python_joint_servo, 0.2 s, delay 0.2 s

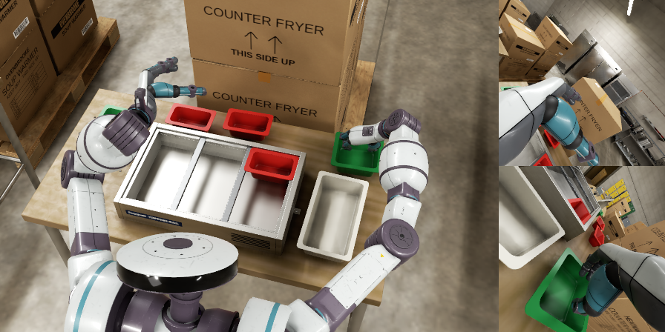R joints 104 33 -67 42 109 -71 -100, 987 -303 99, 39 2 -92, -6 100 0, 54, tips 21 21 153, 30 95 154, 6 96 154. L joints 105 33 -20 134 37 -115 128, 620 160 651, 75 -63 -20, -63 -77 8, 119, tips 21 13 152, 30 -130 154, 6 -130 154. Torso joints 436. Base. Camera -391 -318 1678, 59 18 -78, 28 -96 -2
right.servo_j([1.822, 0.573, -1.173, 0.741, 1.901, -1.241, -1.742])
right.gripper.move(0.054)
right.move_thumb(0.021, 0.021, 0.153)
right.move_index(0.030, 0.095, 0.154)
right.move_middle(0.006, 0.096, 0.154)
left.servo_j([1.836, 0.578, -0.347, 2.340, 0.647, -2.009, 2.231])
left.gripper.move(0.119)
left.move_thumb(0.021, 0.013, 0.152)
left.move_index(0.030, -0.130, 0.154)
left.move_middle(0.006, -0.130, 0.154)
torso.move(0.436)
base.move(0.000, 0.000, 0.000)

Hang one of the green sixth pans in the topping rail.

right.servo_j([1.779, 0.549, -1.155, 0.696, 1.892, -1.227, -1.795])
right.move_thumb(0.022, 0.021, 0.153)
right.move_index(0.030, 0.095, 0.155)
left.servo_j([1.835, 0.579, -0.346, 2.340, 0.647, -2.009, 2.230])
